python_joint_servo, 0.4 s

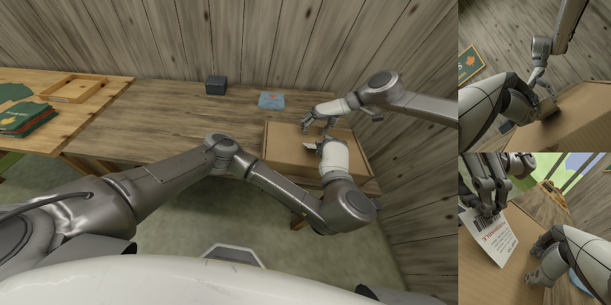R joints 70 70 -81 82 -46 56 100, 630 -261 98, 7 4 -100, 6 100 4, 40, tips 13 20 135, 25 76 135, 6 76 135, -11 76 132. L joints 69 -8 -90 97 -16 -115 98, 495 -254 134, 71 -4 -70, -70 4 -71, 0, tips 18 -47 131, 25 -61 134, 7 -61 133, -11 -43 68. Torso joints 644. Base. Head 9 52. Camera 130 8 536, 61 10 -79, 15 -99 0
right.servo_j([1.229, 1.225, -1.419, 1.432, -0.798, 0.978, 1.746])
right.gripper.move(0.040)
right.move_thumb(0.013, 0.020, 0.135)
right.move_index(0.025, 0.076, 0.135)
right.move_middle(0.006, 0.076, 0.135)
right.move_ring(-0.011, 0.076, 0.132)
left.servo_j([1.207, -0.142, -1.570, 1.686, -0.287, -2.015, 1.713])
left.gripper.move(0.000)
left.move_thumb(0.018, -0.047, 0.131)
left.move_index(0.025, -0.061, 0.134)
left.move_middle(0.007, -0.061, 0.133)
left.move_ring(-0.011, -0.043, 0.068)
torso.move(0.644)
base.move(0.000, 0.000, 0.000)
head.move(0.150, 0.900)

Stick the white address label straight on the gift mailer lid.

right.servo_j([1.239, 1.232, -1.416, 1.436, -0.796, 0.988, 1.753])
right.gripper.move(0.034)
right.move_thumb(0.014, 0.026, 0.134)
left.servo_j([1.209, -0.142, -1.580, 1.677, -0.303, -2.012, 1.721])
left.move_thumb(0.018, -0.052, 0.129)
left.move_index(0.025, -0.057, 0.132)
left.move_middle(0.007, -0.058, 0.132)
left.move_ring(-0.011, -0.044, 0.063)
